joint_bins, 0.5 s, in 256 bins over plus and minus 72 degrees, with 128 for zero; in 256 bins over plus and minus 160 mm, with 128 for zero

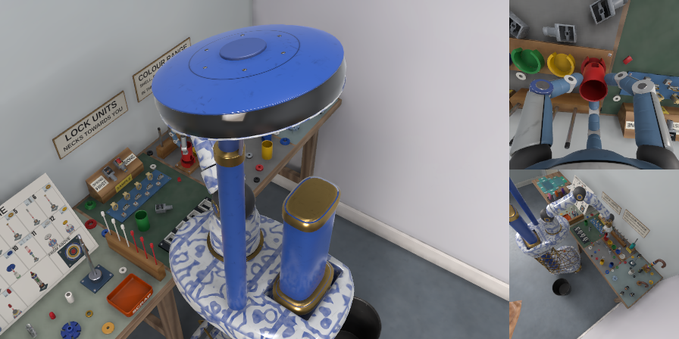R joints 26 53 -11 84 13 44 -110, 514 -295 101, 1 0 -100, 38 93 1, 37, tips 0 -27 146, 22 13 146, -23 13 146. Torso joints 583. Base. Camera -475 653 1376, 40 -56 -72, -81 -58 0

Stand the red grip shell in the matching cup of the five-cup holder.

128 130 128 127 128 127 129 39 128 128 128 128 128 128 128 128 128 128 128 128 128
